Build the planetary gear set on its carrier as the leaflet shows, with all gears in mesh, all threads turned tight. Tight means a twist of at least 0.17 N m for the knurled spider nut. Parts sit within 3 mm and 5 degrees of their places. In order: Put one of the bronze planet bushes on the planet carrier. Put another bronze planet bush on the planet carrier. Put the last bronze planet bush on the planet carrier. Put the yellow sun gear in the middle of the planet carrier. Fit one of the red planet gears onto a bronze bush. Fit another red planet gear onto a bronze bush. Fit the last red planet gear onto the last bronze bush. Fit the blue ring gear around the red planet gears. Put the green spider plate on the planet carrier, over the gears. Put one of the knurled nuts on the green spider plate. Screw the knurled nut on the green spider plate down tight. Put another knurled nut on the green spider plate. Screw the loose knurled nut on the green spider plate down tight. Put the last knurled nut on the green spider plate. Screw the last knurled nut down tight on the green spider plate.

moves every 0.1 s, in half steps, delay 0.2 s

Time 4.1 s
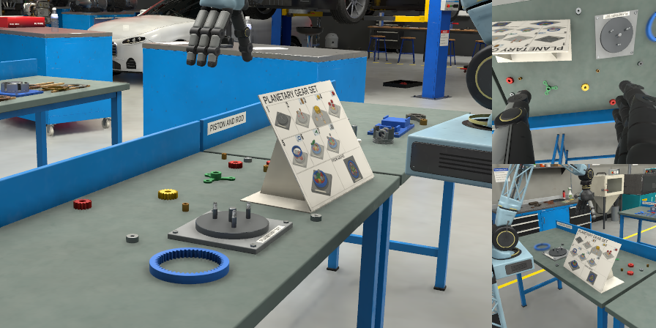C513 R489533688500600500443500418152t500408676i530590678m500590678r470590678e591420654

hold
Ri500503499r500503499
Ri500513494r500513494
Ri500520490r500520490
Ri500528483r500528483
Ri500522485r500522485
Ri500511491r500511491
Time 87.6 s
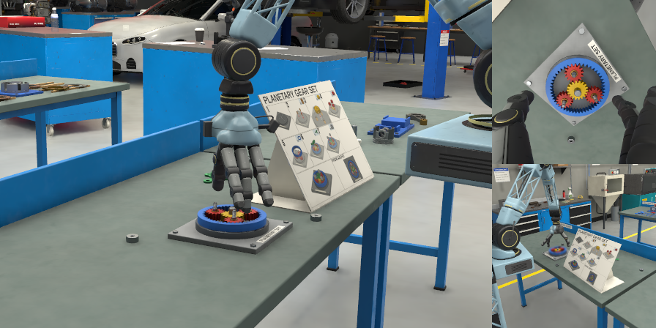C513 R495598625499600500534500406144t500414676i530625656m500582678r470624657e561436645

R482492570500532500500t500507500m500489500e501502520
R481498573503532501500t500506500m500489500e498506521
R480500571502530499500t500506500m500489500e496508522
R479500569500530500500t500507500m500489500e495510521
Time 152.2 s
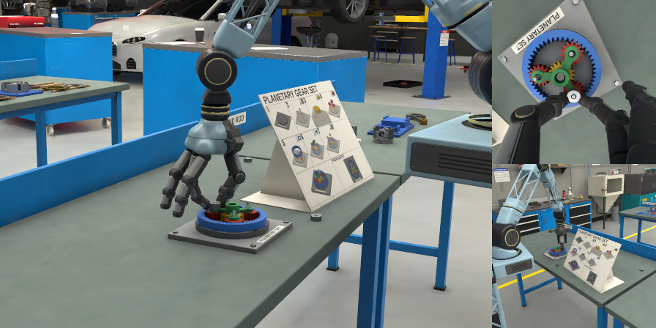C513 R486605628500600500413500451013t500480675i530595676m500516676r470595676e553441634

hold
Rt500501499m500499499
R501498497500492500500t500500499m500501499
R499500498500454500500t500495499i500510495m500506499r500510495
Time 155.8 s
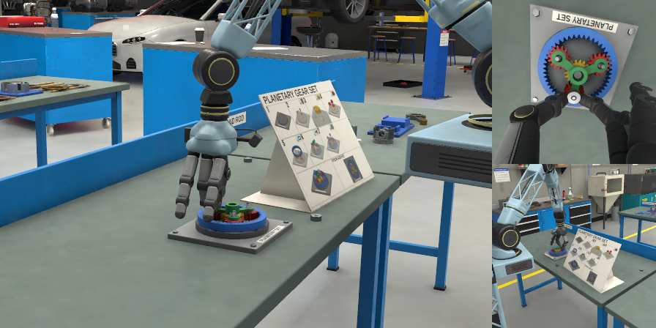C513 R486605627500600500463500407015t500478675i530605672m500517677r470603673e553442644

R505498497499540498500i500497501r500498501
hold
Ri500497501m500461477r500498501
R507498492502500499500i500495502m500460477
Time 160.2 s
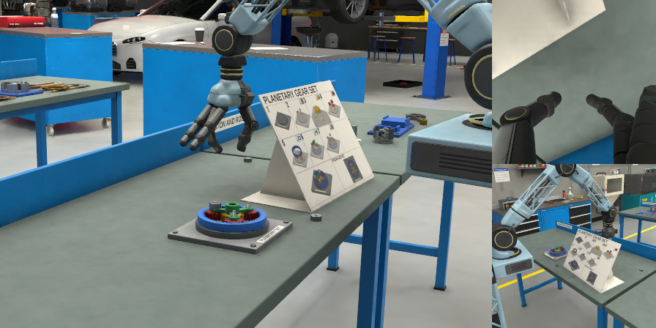C513 R493596734500600499412499452045t500465676i530622660m500533678r470622659e567449689

R524500604
R524500604
R523500605
R523504605
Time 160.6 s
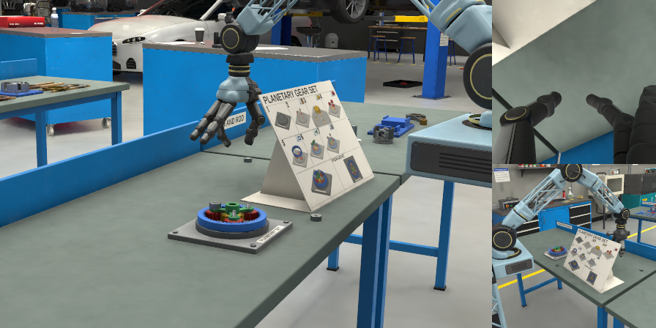C513 R498596756501600499413500451045t500465676i530622660m500533678r470622659e570456700

R522510604
R522522599
R520534591
R514540567
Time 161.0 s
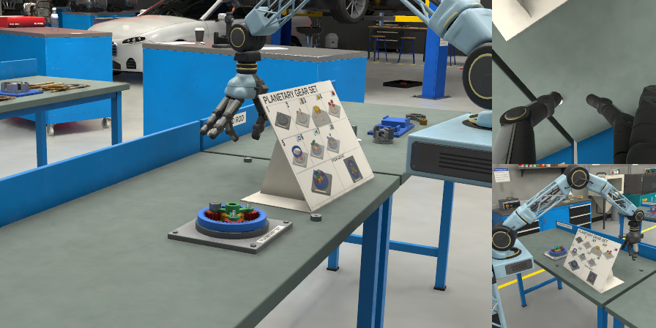C513 R503597779500600499413500451045t500465676i530622660m500533678r470622659e573465711

R508536541
R505520518
hold
hold
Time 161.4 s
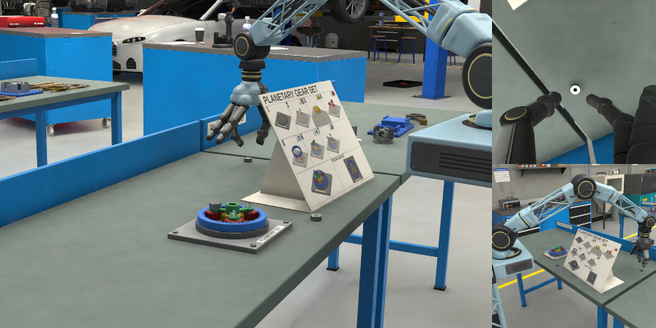C513 R507604794500600499413500451045t500465676i530622660m500533678r470622659e574477720

hold
R492522497t500501500i500503497m500498500r500503497
R488544495t500505500m500495500
R489556497
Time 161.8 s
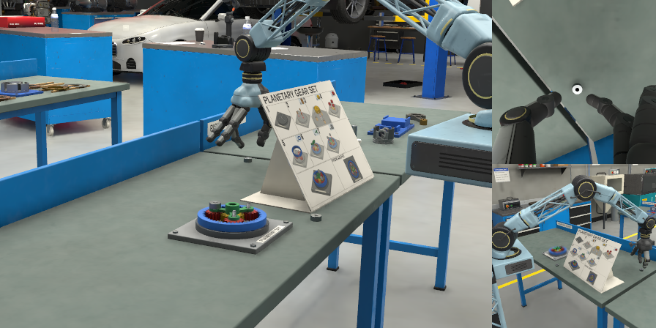C513 R507605795500600500413500451045t500465676i530622660m500533678r470622659e574477720

R495546498t500505500m500495500r500503497
R499526498501498502500t500505500m500495500
R500508500t500505500m500495500
Rm500496500
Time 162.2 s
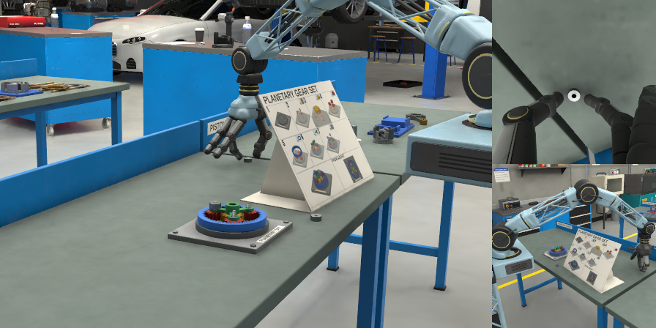C513 R505615794501600500413500451036t500469676i530621660m500528678r470621660e571484722

Rt500505500m500495500
Rm500495500
Rt500505500m500495500
Rt500505500m500495500
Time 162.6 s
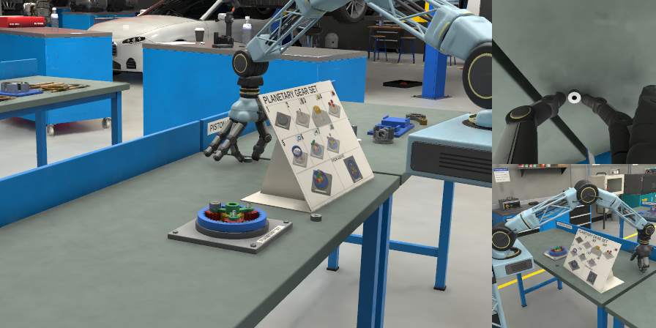C513 R505616794500600500413500450027t500473676i530621660m500523678r470621660e571484722

Rt500501499m500497499
Rt500505498i500501499m500491497r500501499
Rt500509497i500497502m500485494r500497502
Rt500511496i500494505m500483493r500494505
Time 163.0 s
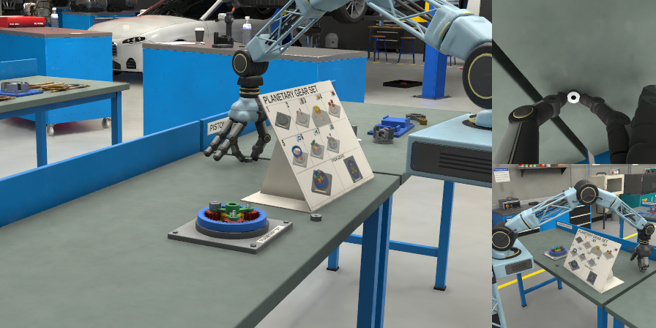C513 R505616794500600500413500450021t500476676i530621660m500520678r470621660e571484722

Rt500512496i500493505r500493505
R499496498i500495504m500485494r500495503
R500470496i500496503r500496503
R498440492500500500500t500510497i500494504m500487496r500493504
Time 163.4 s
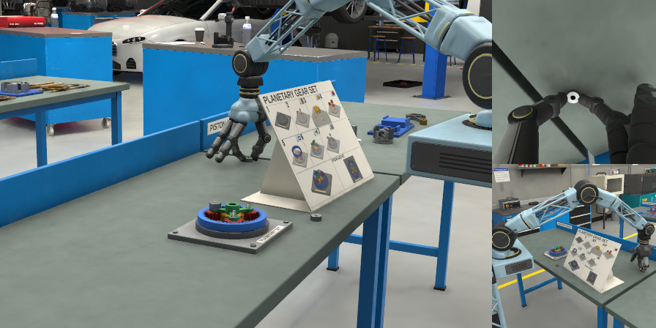C513 R505616794500600500413500450018t500476675i530614666m500518677r470613667e571484722

R494416476500498500500t500508497i500497502m500489496r500493504
R489416452500496500500t500505499m500494498r500496502
R484436425i500499500m500493498r500496502
R478462405499496498500r500495502
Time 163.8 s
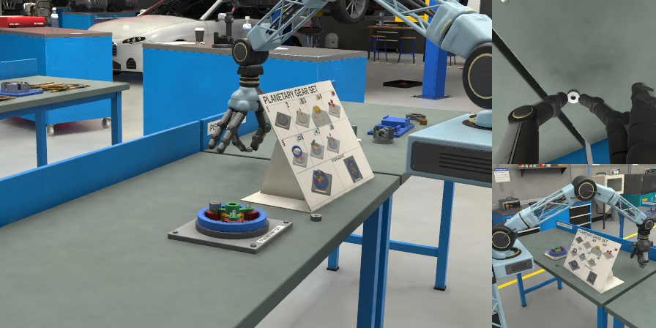C513 R505605792500600500414500450019t500476675i530607671m500518678r470605672e573476719

R475486398499496498500i500498501m500493498
R474496397500496500500i500495502r500495502
R476498396500496500500
R477498395t500506498i500495502m500491497r500497501
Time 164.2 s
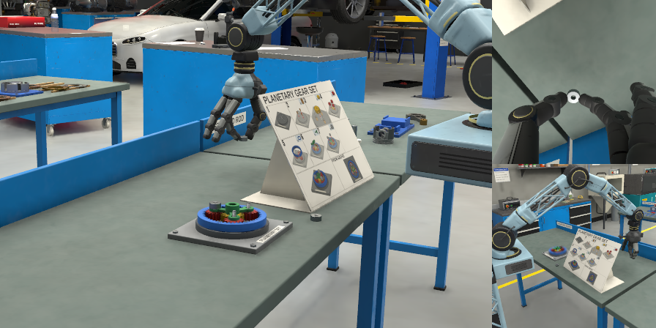C513 R500596773500600501415500447019t500476676i530606671m500519678r470600674e572462708

R475500394499496498500t500505498i500495503m500493497r500499501
R476500396499496498500i500496502
R477500395498496501500m500493498r500501500
R476500396498496501500i500499500
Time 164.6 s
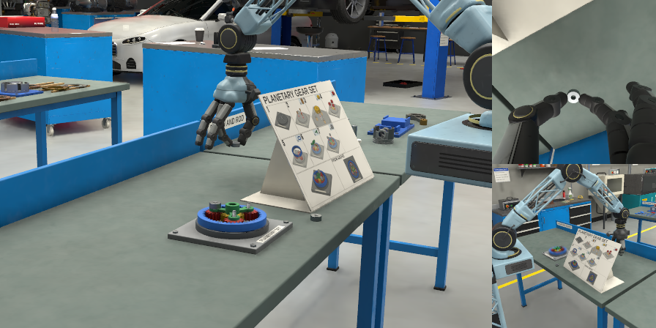C513 R495596751500600501417501445019t500476676i530600674m500519678r470596675e569454697

R476500396499496498500
R476500396499496498500
R479500394500496500500
R484498394500496500500
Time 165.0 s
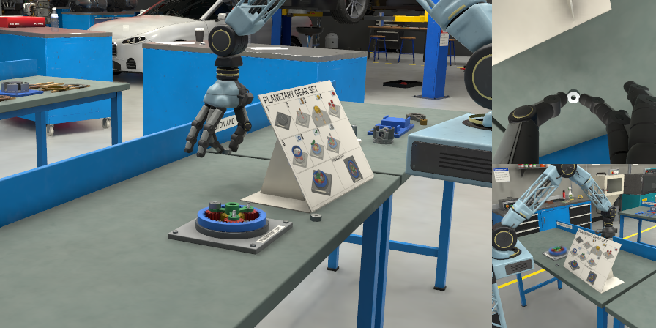C513 R489596728500600501418501443020t500476675i530597675m500519678r470597675e565449687

R490498393500496500500
R494500393498496501500
R501500394498496501500
R509500394499496498500m500492497e496478444
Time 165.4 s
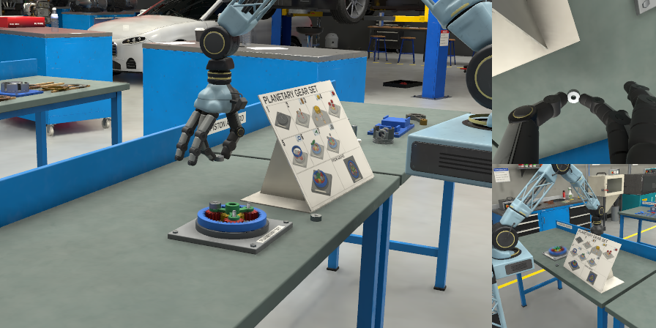C513 R485596705500600502420501440020t500476675i530597675m500519678r470597675e562444675

R512500393499494498500e498478440
R515498393e503478445
R518498394500496500500m500493498
R518500394500496500500
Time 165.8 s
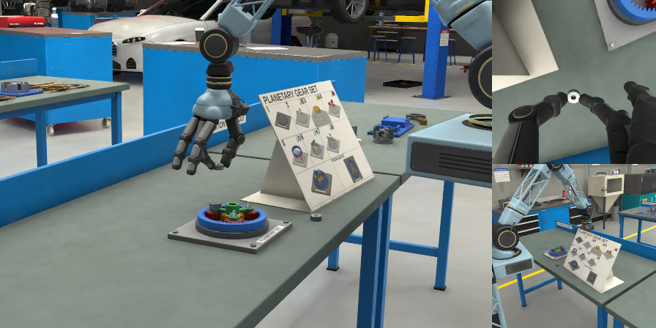C513 R486596682500600501422501437019t500476675i530597675m500519678r470597675e561440663

R517500392500496500500
R515500393499496498500
R517500392497496499500
R515500393498496501500
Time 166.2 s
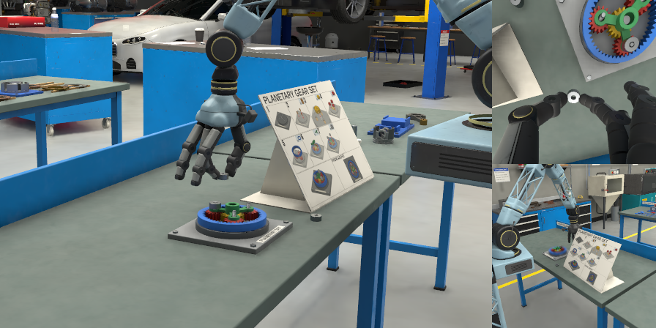C513 R490596659500600502424501435020t500476675i530597675m500519678r470597675e562436651

R518498394500496500500
R518500394500496500500
R516504395499496498500
R514508401499496498500
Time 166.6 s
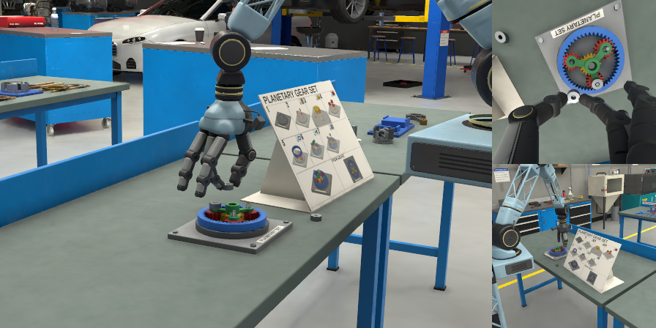C513 R493596635500600502426501433020t500476675i530597675m500519678r470597675e562433640

R512514422
R507516449498498501500
R504512478
hold
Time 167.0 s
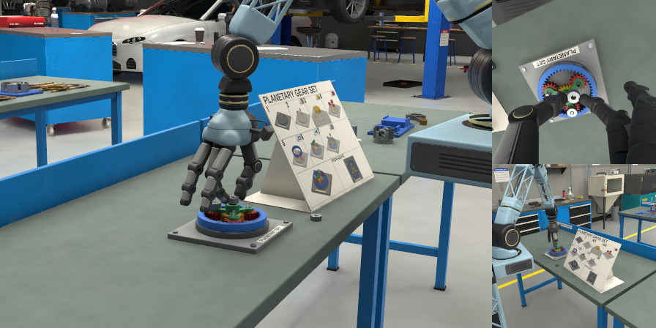C513 R496597615501600502427502431020t500476675i530597675m500519678r470597675e561434629

hold
hold
R500498500
hold
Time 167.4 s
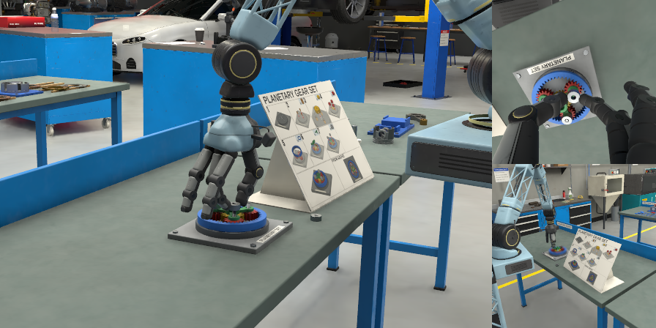C513 R497599612500600501428501431020t500476675i530597675m500519678r470597675e560434628

R500498500
R500498500
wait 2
R501502502
R502504504501500497500
R502506504
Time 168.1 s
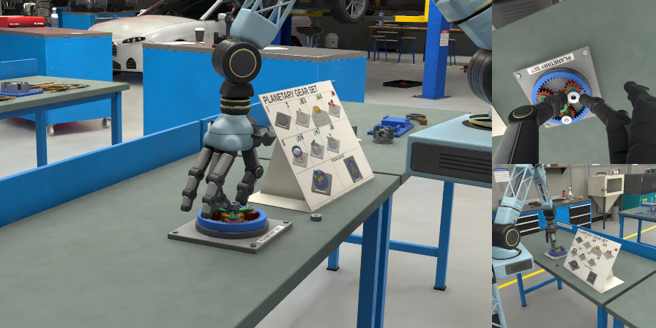C513 R497599611500600501428501431020t500476675i530597675m500519678r470597675e560434628

R501508502
R501510502
R501510502
R500510500
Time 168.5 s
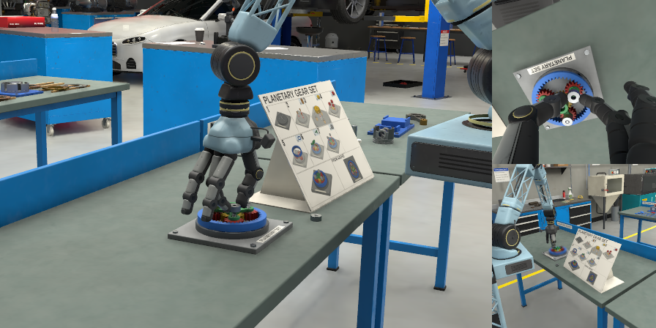C513 R497600612501600502428502431020t500476675i530597675m500519678r470597675e559435628

R500510500500506500500
R503506501500538500500t500504499i500501500m500492497
R503506501501572502500t500505499i500499500m500490496
R503506501501590502500i500498501m500488496r500499500
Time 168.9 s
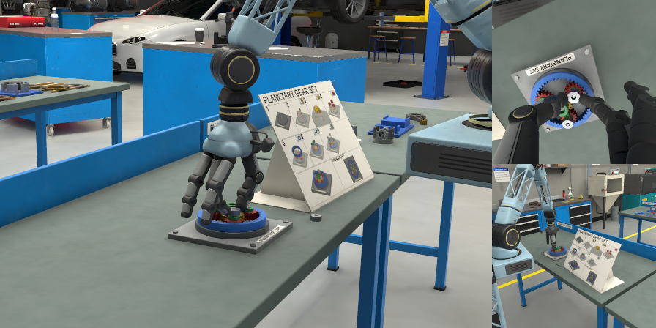C513 R497602612502600502424502435019t500478675i530597675m500519678r470597675e558436627

R503504501501594502500t500507498m500486495r500498501
R503504501501594502500t500508498m500485494
R502504499501594502500t500509497i500499501m500483493
R502504499501594502500t500510497m500482493r500499500
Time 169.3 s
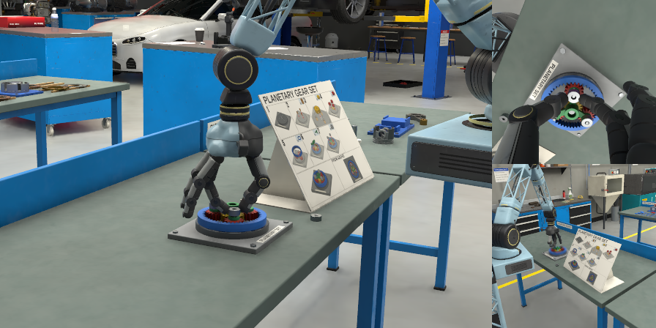C513 R497602612502600502400502494018t500478675i530596676m500519678r470596676e559436620

R502504499500588500500
R500504500500554500500i500499500
R500504500501520502500
hold
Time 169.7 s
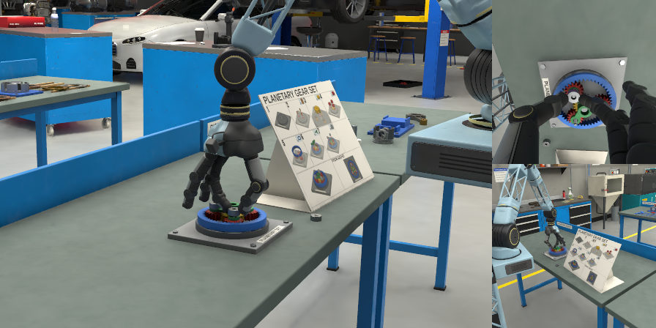C513 R497602613502600501417502556017t500478675i530595676m500519677r470595676e560436611

hold
Rt500507498m500487495
Rt500502500m500495499
Rt500499500m500501500
hold
R500502500t500499500
R500498500t500499500m500501500
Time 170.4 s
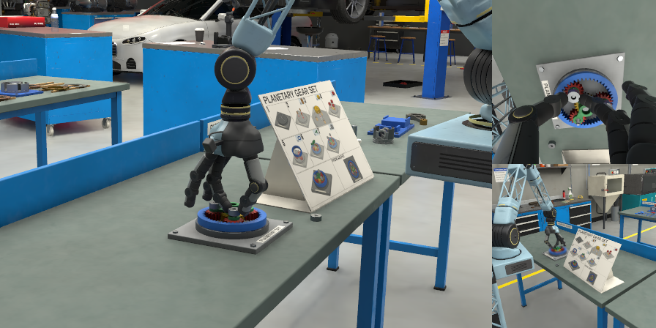C513 R497602613502600501419501558019t500477675i530594676m500520678r470595676e560436610

R499482498498500501500t500497500m500503500
R499468498497500504500t500495500i500510495m500507500r500510495
R500474500i500517491m500506500r500517491
Ri500517491r500517490
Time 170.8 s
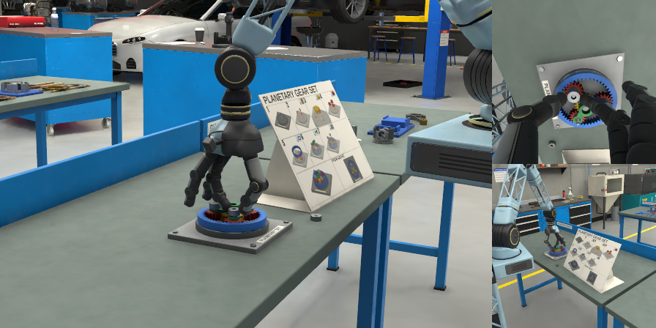C513 R497601612501600501419501558023t500475675i530594676m500521678r470595676e561435610

R499502498i500516489r500516489
Ri500514489r500513490
Rt500500501i500511491r500510493
Rr500506495
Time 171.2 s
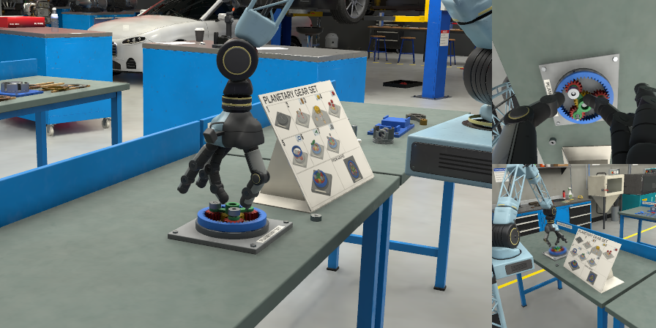C513 R497598612500600500419500558033t500471675i530613666m500527678r470613666e563433611

Rr500503497
Ri500502499
Rr500505496
Rr500505496
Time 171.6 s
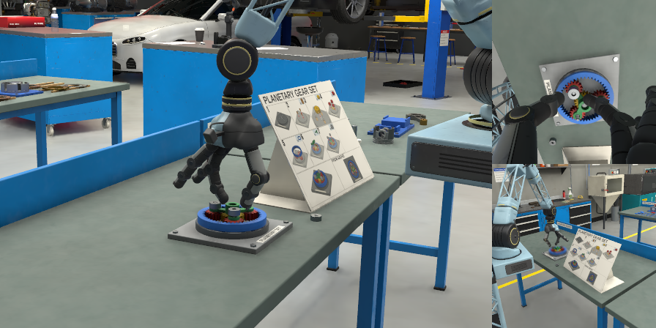C513 R497598612500600500419500558033t500471676i530623658m500527678r470621660e563433611

hold
hold
R498500501500454500500t500504500m500497500
R496500502500410500500t500506500m500495500
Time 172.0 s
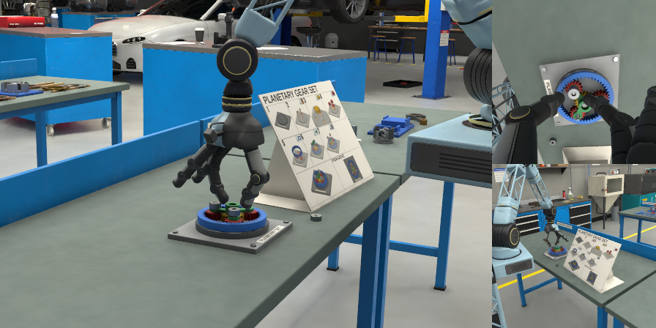C513 R497598612500600500419500558033t500471676i530625657m500527678r470624658e563433611

R497500504500392500500
R500500500500392500500t500506500m500495500
R501500497500392500500t500506500m500495500e494500541
R500500500500392500500t500506500m500495500
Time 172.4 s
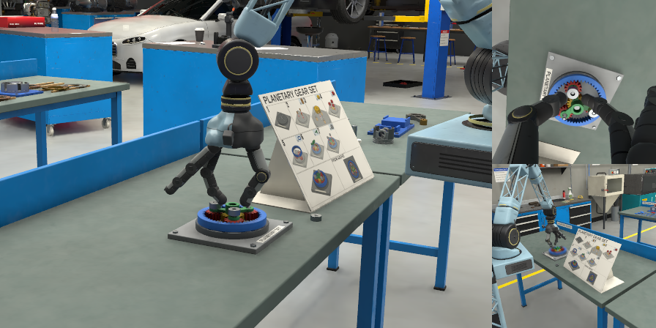C513 R497598612500600500400500509025t500475676i530625657m500523678r470624657e562433618

R500500500500392500500t500506500m500495500
R502500499500392500500t500506500m500495500
R502500499500392500500t500506500m500495500
R502500499502394499500t500506500m500495500
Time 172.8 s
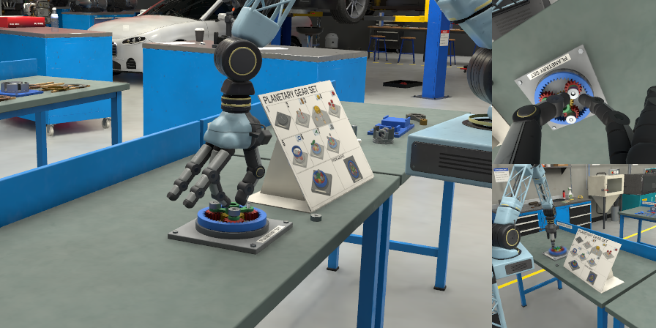C513 R497598612500600500426500433013t500482676i530625657m500518678r470624657e561433628

R502500499502396499500t500506500m500495500
R502500499499396498500m500495500
R502500499499396498500m500495500
R501500502500398500500t500503499i500499501m500496499
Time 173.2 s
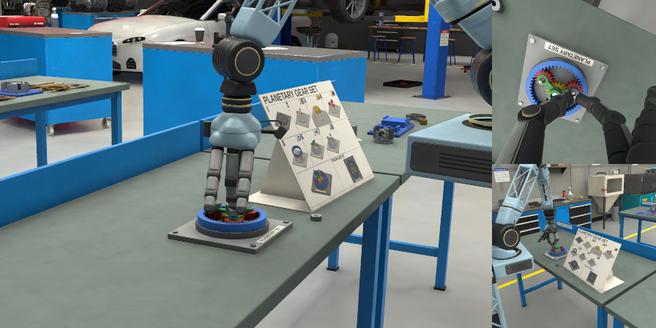C513 R497598611500600501497501400001t500488676i530625657m500512678r470624657e560435638

R502500499500398500500t500505498i500497503m500494497r500497502
R503500501500398500500i500495504r500495504
R502500504500400500500i500494505m500495498r500493505
R501500502500402500500r500492506
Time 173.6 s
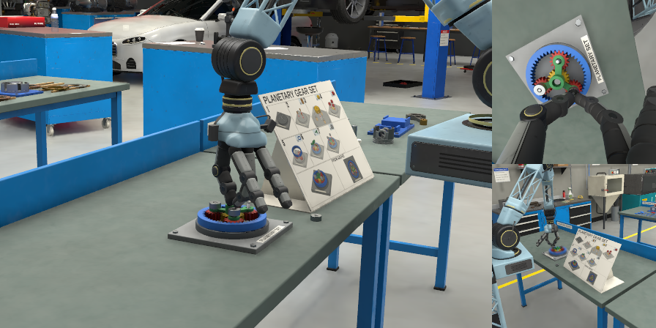C513 R498598611500600500569500427000t500490676i530624658m500510678r470624658e559438650

R501500502500402500500i500494505r500493505
R500500500500402500500r500495504
R501502502501402497500t500503498i500496503m500495498r500496503e492526547
R501502502502404499500i500499500
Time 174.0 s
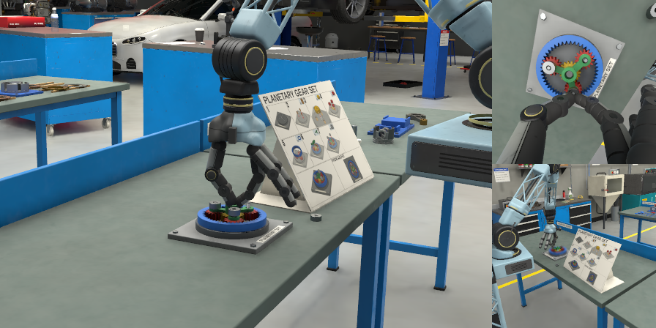C513 R498598612500600500600500494000t500490676i530618663m500510678r470615664e557442661

R500502500500412500500
R501512502500446500500t500503499i500498501r500499501e486534543
R501524502500488500500i500497502m500496498
R501522497498538501500
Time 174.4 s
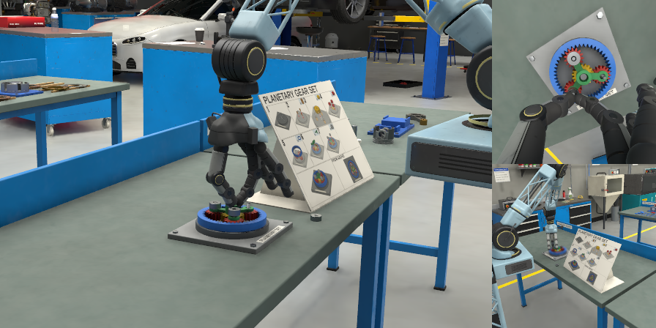C513 R498598612500600501579500561000t500490676i530614666m500510678r470611667e556448671

R502518499500576500500t500504499m500491497
R502518499499594498500t500507497i500494504m500487495r500495503
R502518499499600498500t500507498i500492505r500493504
R501518497499602498500i500492505r500492505
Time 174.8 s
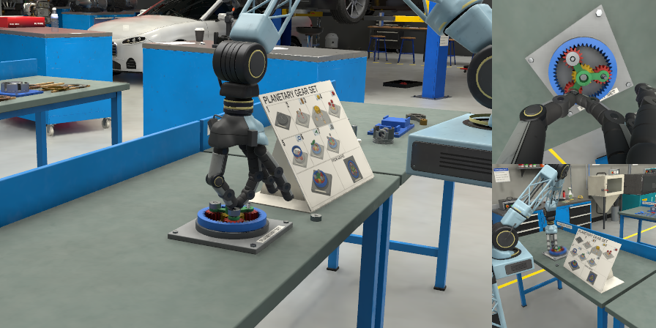C513 R498599612499600500589501545000t500492675i530611667m500511677r470611668e555448670

R501518497500600500500i500492504m500487496r500492504
R501518497500600500500i500493504r500493504
R501518497499602498500i500494503r500495503
R499518498499604498500i500495502r500495502
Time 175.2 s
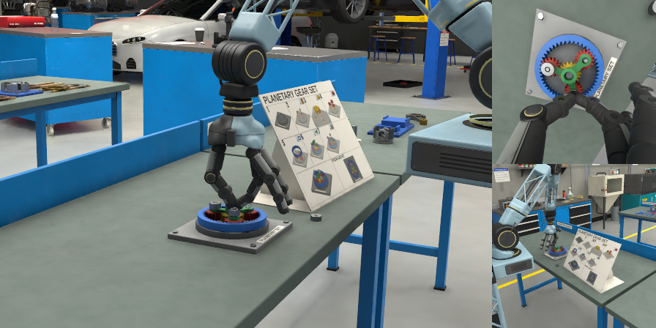C513 R498599612499600500596501473000t500492675i530603673m500510677r470603673e556443660

R499518498499606498500r500497501
R499518498499608498500i500498501
R497518499498610501500r500499500
R497518499498610501500
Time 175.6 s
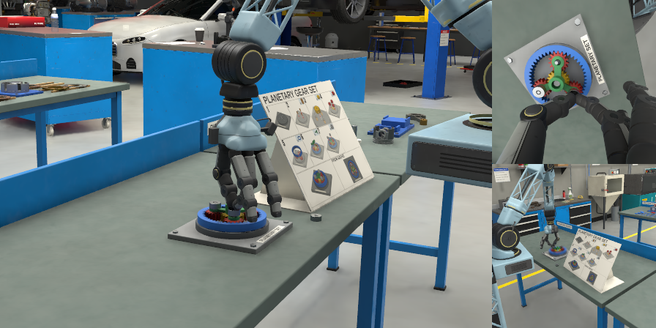C513 R497599612500600500552500414000t500492675i530595676m500510677r470596676e558438648

R497518499500610500500
R496518502500610500500
R496518502498610501500
R496518502498610501500
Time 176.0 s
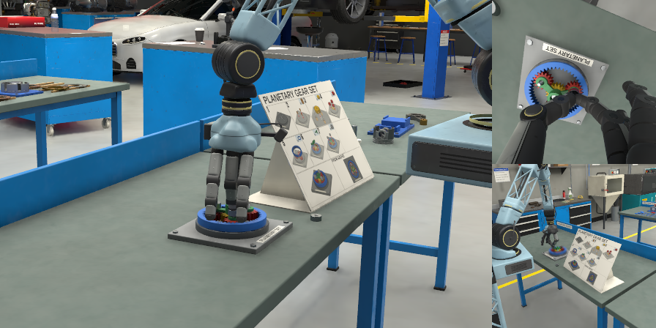C513 R497599612500600501474501403000t500492675i530595676m500510678r470595676e559436637

R497518504499612503500
R499518503501614502500
R497518504501616502500
R499518503500616500500m500487495
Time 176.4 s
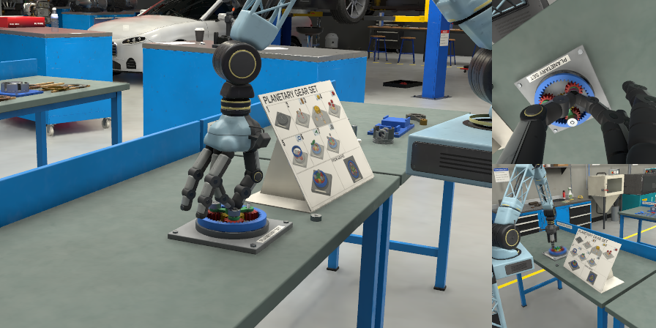C513 R497599612500600500412500452000t500492675i530595676m500510678r470595676e560434627

R500518504501616502500
R500518504501616502500
R500518504501614502500e497512438
R502518504501614502500
